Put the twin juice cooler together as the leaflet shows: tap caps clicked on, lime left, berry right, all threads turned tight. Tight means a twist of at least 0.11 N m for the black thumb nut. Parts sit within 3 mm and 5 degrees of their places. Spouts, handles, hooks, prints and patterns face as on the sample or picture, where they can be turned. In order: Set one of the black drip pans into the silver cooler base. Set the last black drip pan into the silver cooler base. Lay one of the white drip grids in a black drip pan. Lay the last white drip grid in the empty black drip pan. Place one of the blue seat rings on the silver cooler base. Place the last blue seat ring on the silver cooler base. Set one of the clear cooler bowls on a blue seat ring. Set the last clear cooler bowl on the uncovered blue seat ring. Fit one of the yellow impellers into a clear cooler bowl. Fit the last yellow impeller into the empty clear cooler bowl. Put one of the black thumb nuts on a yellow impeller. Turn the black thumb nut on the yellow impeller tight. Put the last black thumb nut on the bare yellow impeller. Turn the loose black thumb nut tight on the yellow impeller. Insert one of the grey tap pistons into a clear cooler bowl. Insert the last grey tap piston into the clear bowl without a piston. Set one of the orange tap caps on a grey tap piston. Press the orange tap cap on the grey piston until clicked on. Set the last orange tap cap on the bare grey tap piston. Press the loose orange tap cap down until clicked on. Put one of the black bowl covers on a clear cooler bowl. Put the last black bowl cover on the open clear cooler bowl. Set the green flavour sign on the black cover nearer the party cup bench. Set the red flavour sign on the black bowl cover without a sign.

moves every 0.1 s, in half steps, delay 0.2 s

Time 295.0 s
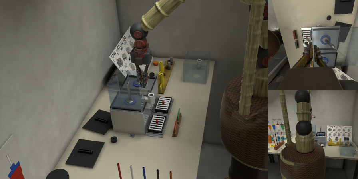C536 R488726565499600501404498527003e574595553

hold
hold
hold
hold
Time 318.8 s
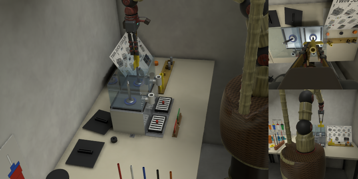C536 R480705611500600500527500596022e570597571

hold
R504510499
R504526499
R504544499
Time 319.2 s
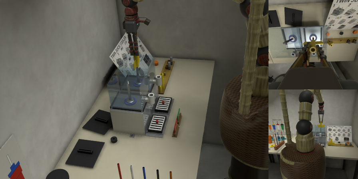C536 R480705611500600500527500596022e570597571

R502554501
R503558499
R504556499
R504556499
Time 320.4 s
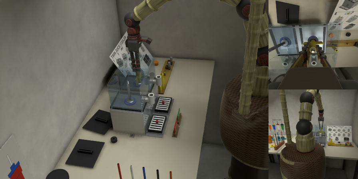C536 R480731611500600500527500596022e562606574

hold
hold
R504498499500500500510
R504498499500500500509
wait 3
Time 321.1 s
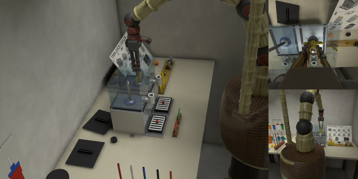C536 R480731611500600500527500596022e562606574

hold
hold
hold
R503478499
R503460499
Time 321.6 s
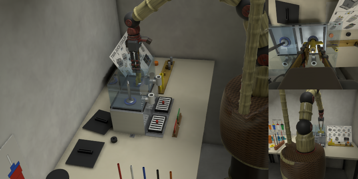C536 R480731611500600500527500596031e562606574

R503438499
R504428499500500500519
R505432504
R509450511
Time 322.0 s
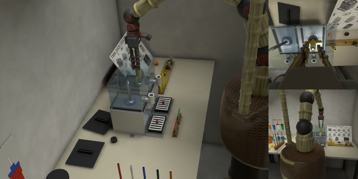C536 R480724611500600500527500596031e565603573

R516464528
R527470546
R546472569
R560474582500502500500
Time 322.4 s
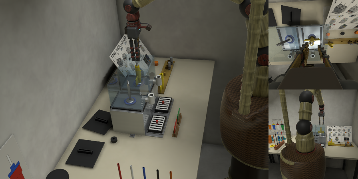C536 R481713613500600500526500596035e569599573

R567482580
R566494569
R553504552
R537516537
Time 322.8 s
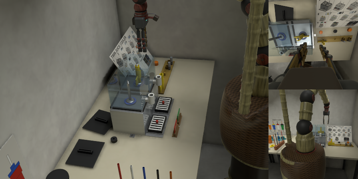C536 R493708630500600500527500596050e575597578

R526536523
R524558516
R527582513
R531600516502502501500
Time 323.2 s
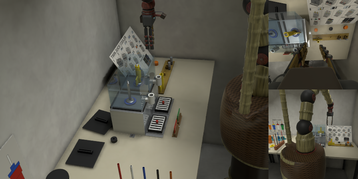C536 R501713639500600500527500596050e578598582

R533610516
R533612515
R529604513
R527592513
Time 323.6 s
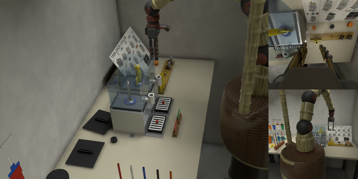C536 R507734643500600500528500596050e574604589

R520568508
R515546505
R510524503
R508512500
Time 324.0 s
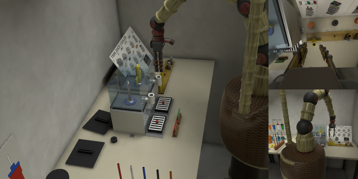C536 R512755646500600500528500596050e570613595

hold
hold
hold
hold
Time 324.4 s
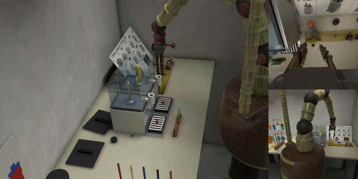C536 R513759646500600500528500596050e569615597

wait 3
R502510501500500500488
R502524501
R502538501
R503542499
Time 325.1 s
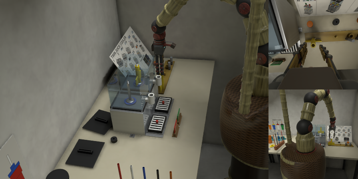C536 R513760646500600500528500596050e569616597

R504536499
R504524499
R504508499
hold
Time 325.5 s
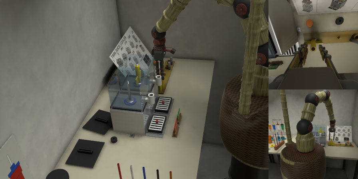C536 R513769646501600500528500596041e566621600

R503496499
R503498499500500500480
hold
hold
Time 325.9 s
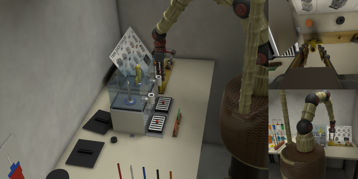C536 R513771646500600500528500596038e565622600

hold
hold
hold
hold
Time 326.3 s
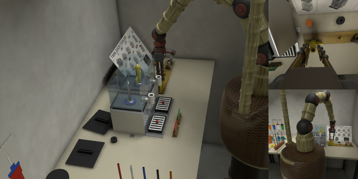C536 R513771646500600500528500596027e565622600

hold
R503496499499500502495
hold
hold
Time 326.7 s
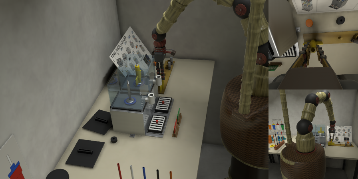C536 R513771646500600500528500596022e565622600

hold
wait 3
R502480501
R503460499
R505438497
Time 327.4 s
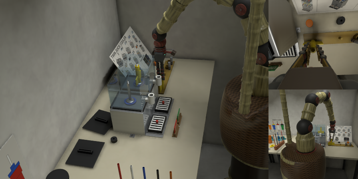C536 R513771646500600500528500596022e566622600

R507422492
R507400485
R508384480
R511380478
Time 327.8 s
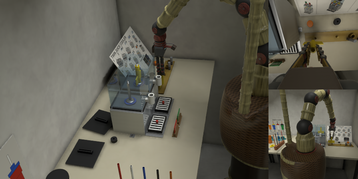C536 R513759646499600500528500596022e570615596

R512384476
R512396476
R511412470
R508426454
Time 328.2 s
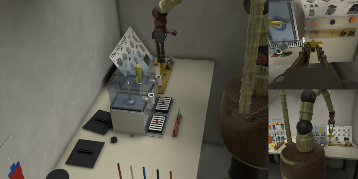C536 R515735641499600501528499596022e579601586

R508434435
R507430418
R504422407
R491416407498498499500
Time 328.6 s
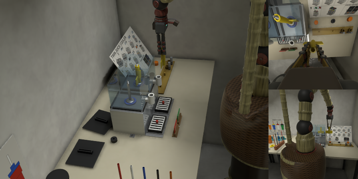C536 R517718631500600501528499596022e587592576

R477416413
R463422423
R453430431
R441450433
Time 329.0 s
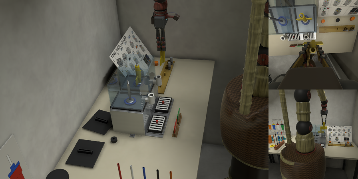C536 R514701611500600501527499596022e596585563

R430468434
R419486431498498499500
R409494428499498502500
R408498427499498502500
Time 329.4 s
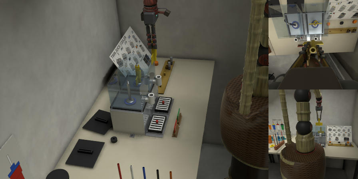C536 R501690597500600501527499596022e593584559

R413498429
R424504436
R437514447
R456520459
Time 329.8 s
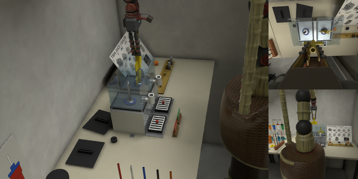C536 R481690581501600501526499597022e579589557

R473520473
R486514485
R494506492499498502500
R499502496
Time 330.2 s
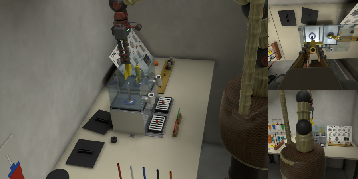C536 R470694572501600500526499597022e570594555

hold
hold
R504496499
hold
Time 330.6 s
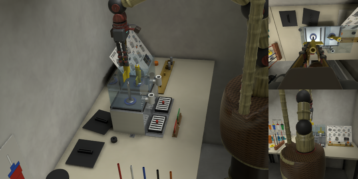C536 R468696570500600500525500597022e568595555

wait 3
R504508501
R504518501
R504524499
R504522499
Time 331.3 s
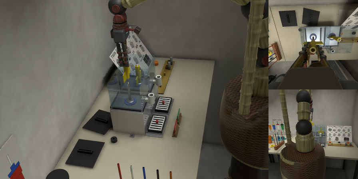C536 R468697571500600500525500597022e568595555

R504520499
R504514499
R503510499499502502500
R503508499
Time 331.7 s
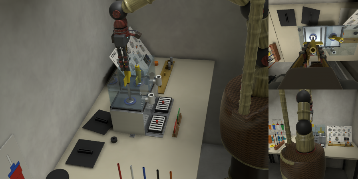C536 R469703571500600500525500597022e567596555

R504504499500500500500
hold
hold
hold
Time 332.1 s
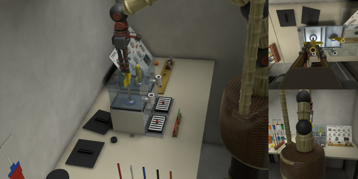C536 R468705571500600500526500597022e566597555

R504510499
R504526501
R504544501
R503552499
R503558499
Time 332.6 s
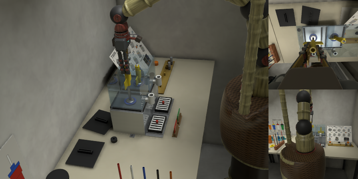C536 R469707571500600500526500597022e565598555

R504556499
R506554500
R504550499
R504540499
